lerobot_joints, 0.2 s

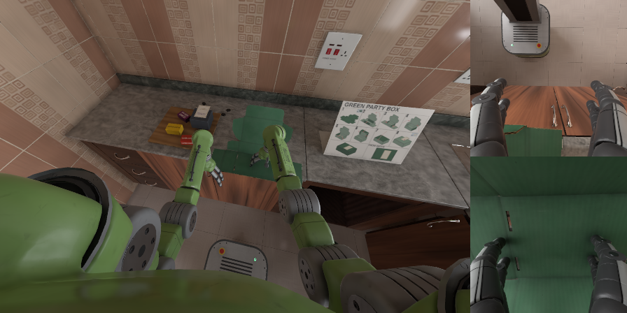R joints -16 15 42 35 37 -112 -37, 571 -51 896, 0 0 -100, 1 100 0, 126, tips 18 -75 146, 18 74 147, -18 74 147, -18 -75 146. L joints 5 -20 65 54 60 -148 -35, 416 229 912, -23 -1 -97, 1 100 -1, 126, tips 18 74 146, 18 -74 147, -18 -74 147, -18 74 147. Torso joints 809. Base. Head 12 56. Camera 100 16 1644, 54 12 -83, 21 -98 0
{"right_j1.pos": -16.5, "right_j2.pos": 15.1, "right_j3.pos": 41.8, "right_j4.pos": 35.4, "right_j5.pos": 36.8, "right_j6.pos": -112.1, "right_j7.pos": -36.6, "right_grip.pos": 100, "right_thumb_x.pos": 18.0, "right_thumb_y.pos": -74.9, "right_thumb_z.pos": 145.9, "right_index_x.pos": 18.4, "right_index_y.pos": 74.3, "right_index_z.pos": 146.6, "right_middle_x.pos": -18.4, "right_middle_y.pos": 74.3, "right_middle_z.pos": 146.6, "right_ring_x.pos": -18.4, "right_ring_y.pos": -74.6, "right_ring_z.pos": 146.1, "left_j1.pos": 4.9, "left_j2.pos": -19.5, "left_j3.pos": 64.5, "left_j4.pos": 54.1, "left_j5.pos": 59.6, "left_j6.pos": -147.9, "left_j7.pos": -35.4, "left_grip.pos": 100, "left_thumb_x.pos": 18.5, "left_thumb_y.pos": 74.1, "left_thumb_z.pos": 146.4, "left_index_x.pos": 18.4, "left_index_y.pos": -74.1, "left_index_z.pos": 146.9, "left_middle_x.pos": -18.4, "left_middle_y.pos": -73.9, "left_middle_z.pos": 146.6, "left_ring_x.pos": -18.4, "left_ring_y.pos": 73.9, "left_ring_z.pos": 146.6, "t1.pos": 809.4, "forward.pos": 0.0, "left.pos": 0.0, "turn_left.pos": 0.0, "pan.pos": 12.1, "tilt.pos": 56.1}

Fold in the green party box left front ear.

{"right_j1.pos": -16.5, "right_j2.pos": 15.5, "right_j3.pos": 40.9, "right_j4.pos": 35.0, "right_j5.pos": 36.4, "right_j6.pos": -111.5, "right_j7.pos": -36.9, "right_grip.pos": 100, "right_thumb_x.pos": 19.0, "right_thumb_y.pos": -73.9, "right_thumb_z.pos": 146.9, "right_index_x.pos": 18.4, "right_index_y.pos": 73.4, "right_index_z.pos": 147.1, "right_middle_x.pos": -18.4, "right_middle_y.pos": 73.3, "right_middle_z.pos": 146.6, "right_ring_x.pos": -18.4, "right_ring_y.pos": -73.7, "right_ring_z.pos": 146.8, "left_j1.pos": 6.5, "left_j2.pos": -16.8, "left_j3.pos": 60.2, "left_j4.pos": 56.6, "left_j5.pos": 55.8, "left_j6.pos": -144.3, "left_j7.pos": -40.2, "left_grip.pos": 100, "left_thumb_x.pos": 18.4, "left_thumb_y.pos": 74.0, "left_thumb_z.pos": 146.5, "left_index_x.pos": 18.4, "left_index_y.pos": -74.7, "left_index_z.pos": 146.6, "left_middle_x.pos": -18.4, "left_middle_y.pos": -73.8, "left_middle_z.pos": 146.6, "left_ring_x.pos": -18.4, "left_ring_y.pos": 73.8, "left_ring_z.pos": 146.6, "t1.pos": 808.8, "forward.pos": 0.0, "left.pos": 0.0, "turn_left.pos": 0.0, "pan.pos": 11.9, "tilt.pos": 56.1}
